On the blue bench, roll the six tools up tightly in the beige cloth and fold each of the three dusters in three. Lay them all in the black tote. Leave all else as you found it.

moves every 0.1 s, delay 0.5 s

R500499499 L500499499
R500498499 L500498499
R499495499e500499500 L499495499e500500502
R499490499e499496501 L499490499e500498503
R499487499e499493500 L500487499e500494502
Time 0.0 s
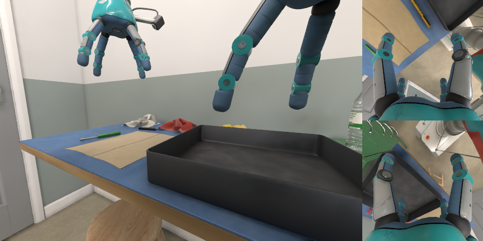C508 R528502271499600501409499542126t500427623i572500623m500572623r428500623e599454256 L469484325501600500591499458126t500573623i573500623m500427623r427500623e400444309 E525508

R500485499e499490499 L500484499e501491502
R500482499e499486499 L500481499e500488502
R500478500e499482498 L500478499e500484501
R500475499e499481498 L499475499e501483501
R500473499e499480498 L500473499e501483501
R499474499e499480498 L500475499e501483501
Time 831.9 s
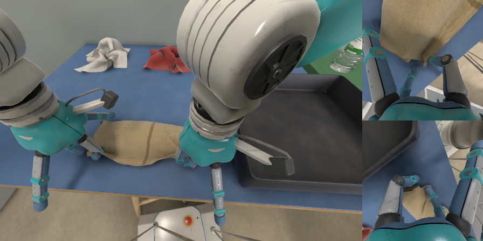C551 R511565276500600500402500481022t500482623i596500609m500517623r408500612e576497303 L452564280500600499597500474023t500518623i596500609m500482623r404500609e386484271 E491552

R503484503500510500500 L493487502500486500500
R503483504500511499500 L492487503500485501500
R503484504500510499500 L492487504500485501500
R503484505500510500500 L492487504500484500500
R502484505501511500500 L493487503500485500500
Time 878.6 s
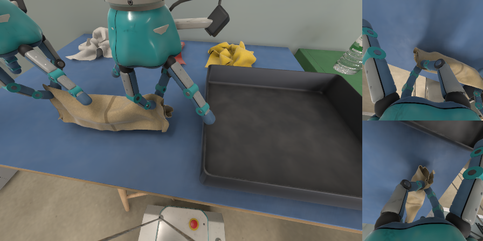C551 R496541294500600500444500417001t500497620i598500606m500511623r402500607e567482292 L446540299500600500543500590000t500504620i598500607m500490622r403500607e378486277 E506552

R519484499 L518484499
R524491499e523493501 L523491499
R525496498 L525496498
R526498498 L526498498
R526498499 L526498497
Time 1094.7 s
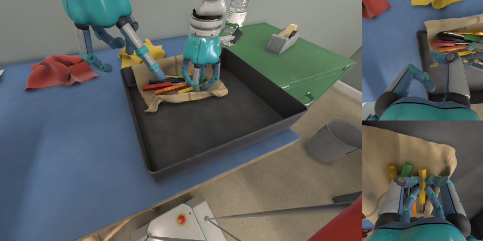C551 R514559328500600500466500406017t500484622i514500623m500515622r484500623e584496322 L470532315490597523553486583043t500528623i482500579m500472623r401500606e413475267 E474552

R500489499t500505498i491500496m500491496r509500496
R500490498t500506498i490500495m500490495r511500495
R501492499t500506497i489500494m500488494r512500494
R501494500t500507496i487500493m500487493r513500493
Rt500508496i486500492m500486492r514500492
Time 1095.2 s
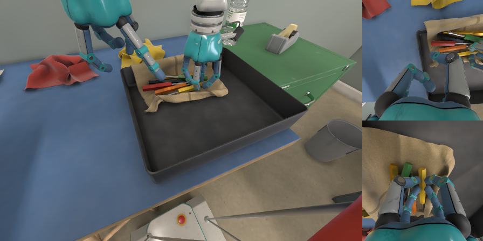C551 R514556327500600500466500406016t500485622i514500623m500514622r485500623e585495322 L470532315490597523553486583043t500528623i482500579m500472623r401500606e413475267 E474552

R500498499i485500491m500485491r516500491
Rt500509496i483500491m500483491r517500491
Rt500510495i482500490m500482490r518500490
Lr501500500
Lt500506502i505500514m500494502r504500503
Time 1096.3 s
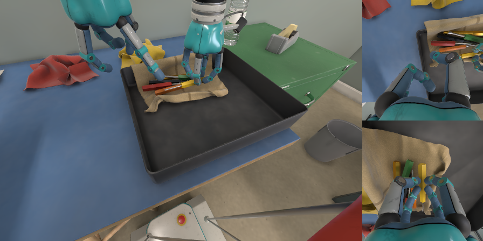C551 R514554327500600500466500406015t500486622i514500623m500514622r485500622e585493323 L470532315490597523553486583049t500531625i484500586m500469624r406500610e413475267 E474552

hold
Lt500496500i498500499m500504500r501500497
R501498499 L501499500t500488500i489500500m500512500r508500497
R502497499 L502500501t500488500i489500500m500512500
R504496499 L504501502500499500500t500490499i490500499m500511499r505500497
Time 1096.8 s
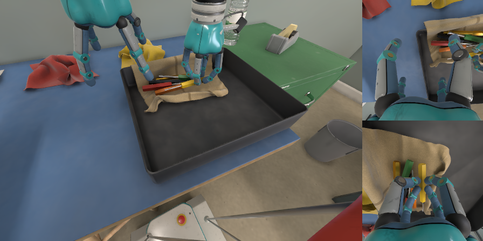C551 R514554327500600500466500406015t500486622i514500623m500514622r485500622e585493323 L470532315490597523553486583126t500572624i567500625m500429623r430500626e413475267 E474552

R504496498 L505502503t500493500i490500500m500511500r508500499
R504496498 L505502504t500495500i489500500m500512500r511500500
R504496498 L504502504500499499500t500495500i488500500m500512500r512500500
R504495498 L504502504t500494500i489500500m500512500r512500500
R504495498 L505503504499499500500t500493500i489500500m500512500r512500500
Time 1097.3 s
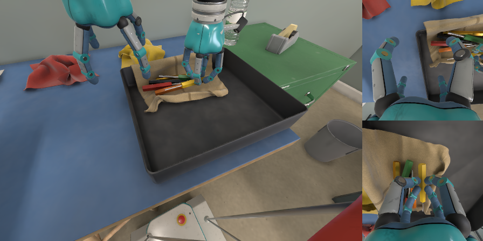C551 R514553327500600500466500406015t500486622i514500623m500514622r485500622e586493323 L470533316490597523553486584108t500561624i561500624m500439623r439500624e414475267 E474552

R504496499 L505503503499499500500t500492500i488500500m500512500r512500500
R505496499 L505502503t500492500i488500500m500512500r512500500
R504496498 L504502504500499500500t500492500i488500500m500512500r512500500
R504496498 L505502504t500489500i488500500m500511500r512500500
R504495498 L505503503500499499500t500488500i494500500m500505500r506500500
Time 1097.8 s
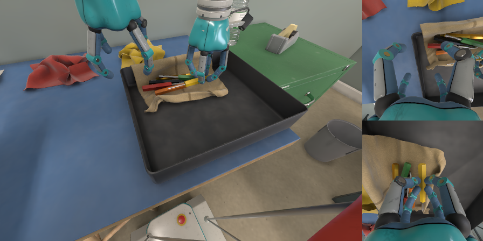C551 R516552326500600500466500406015t500486622i514500623m500514622r485500622e588492323 L473535318491597522551486585082t500552624i546500623m500456623r454500623e418476268 E474552

R504495498 L504503503t500487500i494500500m500504500r506500500
R504496498 L504503503500499499500t500495499i493500498m500506498r506500498
R505496498 L505503503500499500500t500485494i476500490m500523490r524500490
R505496498 L504503503t500496499i496500499m500504499r504500499
R504496498 L504503503t500487496i486500494m500514494r514500494
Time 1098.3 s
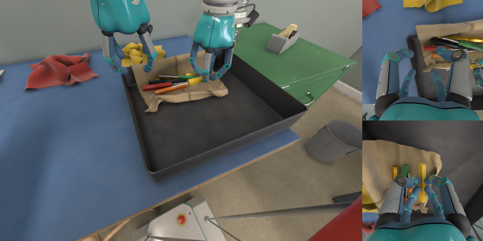C551 R519550326500600500466500406015t500486622i514500623m500514622r485500622e590491322 L475537321491597521550487586052t500538624i529500624m500472623r471500623e422477269 E474552

R504496498 L504504502t500502503i512500505m500488505r489500505
R504496498 L504504502i510500504
R505496498 L504504502i512500504m500488504r489500504
R505496499 L504504502
R505497499 L504504502t500501500
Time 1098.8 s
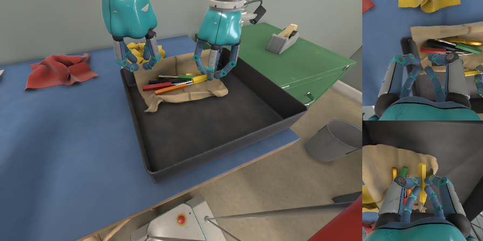C551 R521549325500600500466500406015t500486622i513500623m500514622r485500622e593490322 L477539323491598520549487586023t500523621i514500620m500486619r485500619e425479270 E474552

R505497498 L504504502
R505497498 L504504502
R505497499 L503504502
R505497499 L503505502
R505498499 L504505502
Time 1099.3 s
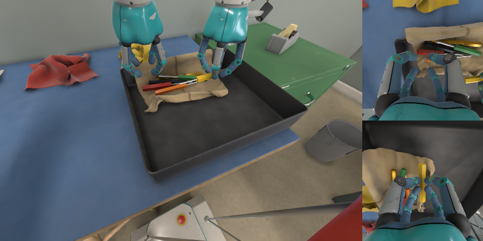C551 R523547325500600500466500406015t500486622i513500623m500514622r485500622e595488322 L480543324491598520549486586035t500524623i524500623m500476623r476500623e428480270 E474552

R505498498 L504504501
R505498498 L503504501
R505498499 L503505501
R505498499 L504505502
R505498498 L504503502
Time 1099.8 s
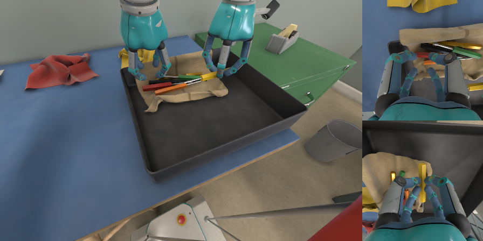C551 R526546324500600500466500406015t500486622i513500623m500514622r485500622e598487321 L481546326491598520549487586036t500524623i525500623m500475623r476500623e432482270 E474552

R504498498 L503503501
R503498499 L502502501
R503498499 L502501500
hold
hold
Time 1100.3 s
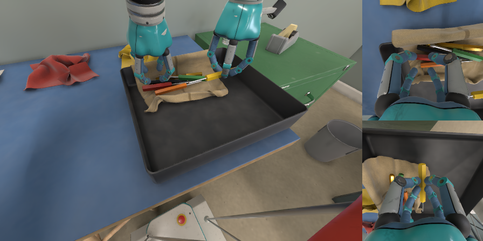C551 R529546324500600500466500406015t500486622i513500623m500514622r485500622e600486320 L483549327491598520549487586036t500524623i525500623m500475623r476500623e435483270 E474552

hold
L499500500t500497499i496500499m500503499r503500499
L498501499t500488495i483500493m500516493r516500493
L497502498t500497499i495500499m500504499r504500499
L496502497t500490496i485500493m500515493r516500493
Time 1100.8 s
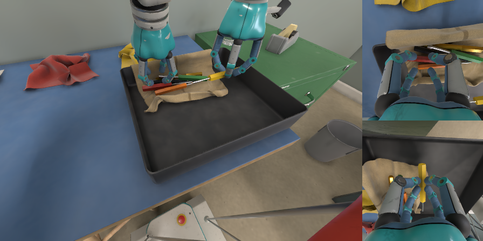C551 R530546323500600500466500406015t500486622i513500623m500514622r485500622e601486319 L484550327491598520549487586036t500524623i525500623m500475623r476500623e436484270 E474552

L496503497t500504503i506500504m500495504r494500504
L497503497t500497500i495500499m500504499r504500499
L497503497t500506503i509500504m500491504r491500504
L496503498
L497504499m500494503
L499504499
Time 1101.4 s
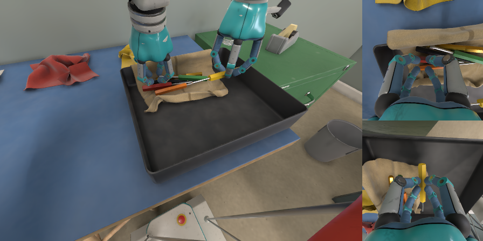C551 R530546323500600500466500406015t500486622i513500623m500514622r485500622e601486320 L482552327491598520549487586014t500515620i512500619m500487619r488500619e434485269 E474552

L500505499
L500505499
L500505499r498500501
L500506499r496500502
R500499500 L500506498r494500503
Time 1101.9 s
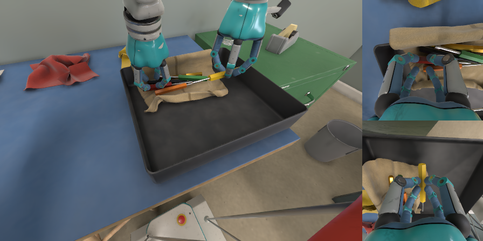C551 R530546323500600500466500406015t500486622i513500623m500514622r485500622e601486320 L481555326491598520549487586028t500521623i520500623m500479623r480500623e433486269 E474552

L499506498r491500505
Lr491500504
Lr491500504
Lr492500503
Lr492500502
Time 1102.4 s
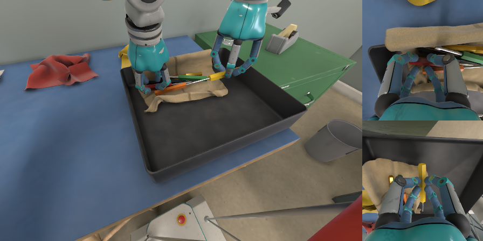C551 R530546323500600500466500406015t500486622i513500623m500514622r485500622e601486320 L481557326491598520549486586029t500521623i521500623m500479623r484500621e434488269 E474552

hold
Lr494500501
hold
Lr495500501
Lt500498500i498500500m500503500r500500501
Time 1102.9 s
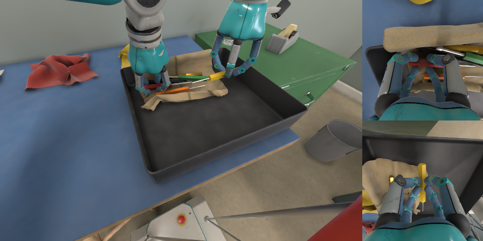C551 R530546323500600500466500406015t500486622i513500623m500514622r485500622e601486320 L481557326491598520549486586028t500521623i521500623m500479623r480500624e434488268 E474552

Lt500495500i496500500m500506500r505500500
Lr505500500
Lt500495500i501500500m500506500r501500500
Lt500495498i493500497m500508497r508500497
Lt500489494i483500492m500517491r518500492
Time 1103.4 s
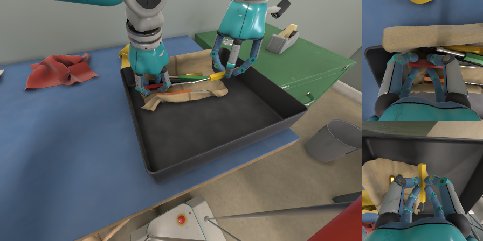C551 R530546323500600500466500406015t500486622i513500623m500514622r485500622e601486320 L481558326491597520549486586028t500521623i521500623m500479623r478500623e434488268 E474552

Lt500483491i475500487m500524485r525500486
L500500499t500484491m500524485r524500486
Lt500485492m500522487r522500487
Lr521500488
hold
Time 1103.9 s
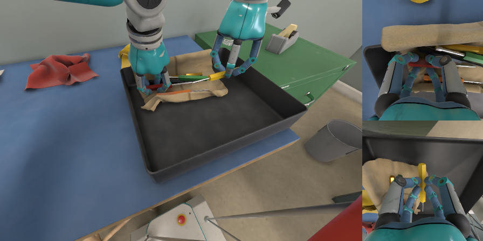C551 R530546323500600500466500406015t500486622i513500623m500514622r485500622e601486320 L481558326491598520549486586020t500517623i519500623m500483624r481500623e434488268 E474552

hold
hold
hold
hold
hold
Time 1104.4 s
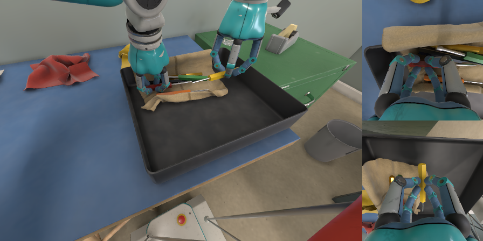C551 R530546323500600500466500406015t500486622i513500623m500514622r485500622e601486320 L481558326491597521549486586016t500515622i517500623m500486622r485500622e434488268 E474552

L500499499
L500497499
L501494499
L501491498
L501490498
L501490498
L502491497
L503491496
L504492496
